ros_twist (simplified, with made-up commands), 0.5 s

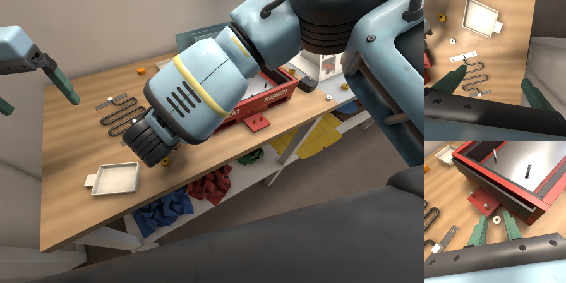R 531 -14 40, 70 -28 -66, -37 -93 1, 32. L 519 250 191, 0 1 -100, 0 100 1, 110. Base. Head -14 55. Camera 194 -17 421, 56 -13 -82, -23 -97 0

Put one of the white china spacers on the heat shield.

right_twist: {linear: {x: -0.001, y: 0.001, z: -0.040}, angular: {x: 0.00, y: 0.00, z: 0.00}}
right_gripper: {position: 0.032}
left_twist: {linear: {x: 0.000, y: 0.000, z: 0.000}, angular: {x: 0.00, y: 0.00, z: 0.00}}
left_gripper: {position: 0.110}
cmd_vel: {linear: {x: 0.000, y: 0.000}, angular: {z: 0.000}}
head: {pan: 0.00, tilt: 0.00}
